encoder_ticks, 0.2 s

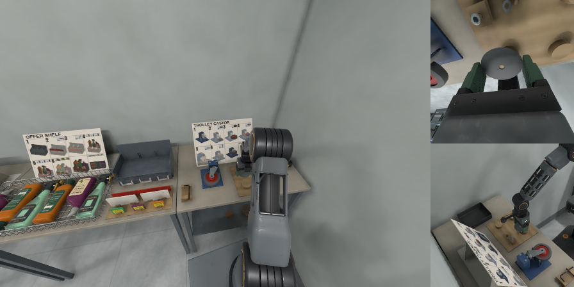R joints 23 38 100 0 42 -11, 496 -184 916, 0 0 -100, -21 -98 0, 71. Torso joints 543. Base. Camera 22 141 1582, 74 -23 -63, -30 -96 0
2308,2481,3188,2045,2520,1926,71,543,0,0,2048

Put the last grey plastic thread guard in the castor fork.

2261,2445,3245,2047,2502,1971,68,543,0,0,2048
